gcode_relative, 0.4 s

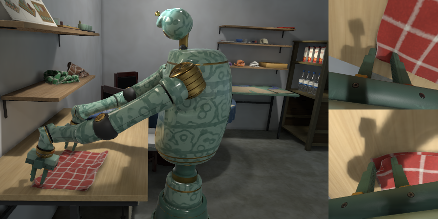R 603 -167 828, 30 1 -95, -95 0 -30, 30. L 627 157 828, 29 0 -96, -96 -1 -29, 30. Base. Camera 159 1086 1397, -4 -96 -26, -100 3 5

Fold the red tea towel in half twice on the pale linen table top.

T1 G91 G1 X7.1 Y-0.1 Z1.6 A0.1 B0.2 C0.1 S39.9
T2 G91 G1 X7.0 Y0.3 Z2.0 A0.0 B0.0 C0.0 S39.9
